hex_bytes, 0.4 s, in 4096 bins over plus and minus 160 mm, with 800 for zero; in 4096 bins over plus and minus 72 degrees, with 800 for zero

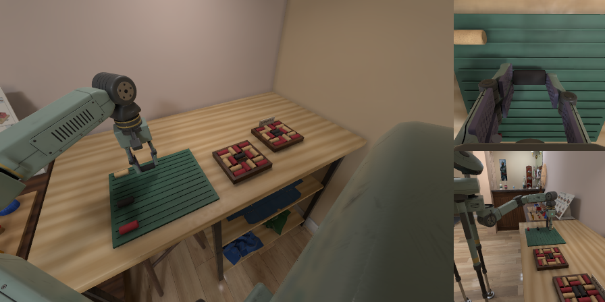R -267 403 413, 0 100 0, 87 0 49, 43. Base. Camera 473, 0 65 76, 100 0 0

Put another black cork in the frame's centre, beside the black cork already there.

69CC5D7B2800800800ADB800800800
